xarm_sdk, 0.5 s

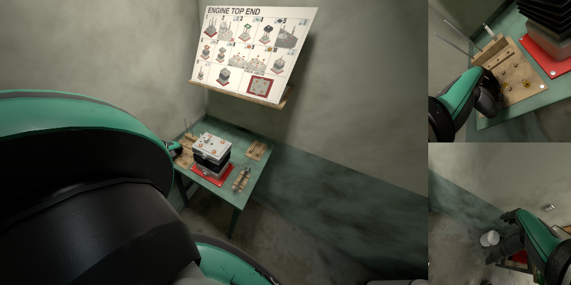R 378 -440 493, 0 0 -100, 100 0 0, 96, tips 15 -12 123, 21 106 124, 4 106 125, -13 107 122, -28 104 102. L 294 563 0, 0 0 -100, -97 -23 0, 2, tips 18 -34 106, 19 -58 108, 6 -43 66, -9 -40 59, -21 -40 54. Base. Head 43 45. Camera 64 56 641, 51 48 -71, 68 -73 -1
right.set_servo_cartesian([377.8, -439.5, 493.1, -180.0, 0.0, 90.0])
right.set_gripper_position(850)
right.move_thumb(14.9, -12.0, 123.1)
right.move_index(21.1, 105.6, 124.2)
right.move_middle(3.9, 106.3, 125.3)
right.move_ring(-12.6, 106.7, 121.6)
right.move_little(-28.2, 104.4, 102.2)
left.set_servo_cartesian([294.2, 562.7, 0.4, 179.8, 0.3, -76.7])
left.set_gripper_position(15)
left.move_thumb(17.5, -34.1, 105.7)
left.move_index(18.5, -58.1, 107.8)
left.move_middle(6.5, -43.5, 66.4)
left.move_ring(-9.4, -40.0, 59.4)
left.move_little(-21.0, -40.0, 54.1)
base.move(0.0, 0.0, 0.0)
head.move(43.0, 44.9)

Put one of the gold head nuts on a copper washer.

right.set_servo_cartesian([377.7, -439.8, 493.0, -180.0, 0.0, 90.0])
left.set_servo_cartesian([294.4, 562.3, 26.8, 179.8, 0.4, -76.7])
left.set_gripper_position(2)
left.move_thumb(17.6, -37.5, 104.7)
left.move_index(18.8, -53.9, 106.0)
left.move_middle(6.5, -44.3, 64.1)
left.move_ring(-10.0, -42.6, 57.1)
left.move_little(-20.8, -40.9, 52.4)
base.move(0.1, 0.0, 0.0)
